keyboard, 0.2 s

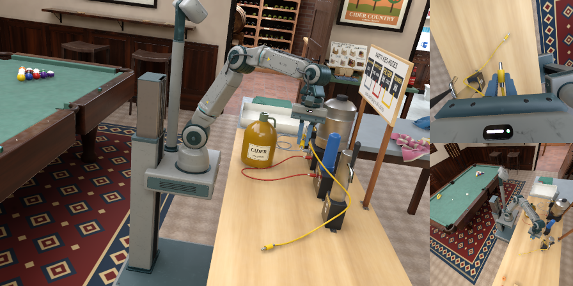R 348 447 1149, -5 98 -17, -96 0 26, 15. Base. Camera 797, 4 39 92, 99 -11 0

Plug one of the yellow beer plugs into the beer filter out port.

> d13 r34 w40 i4 q10 l1 x15
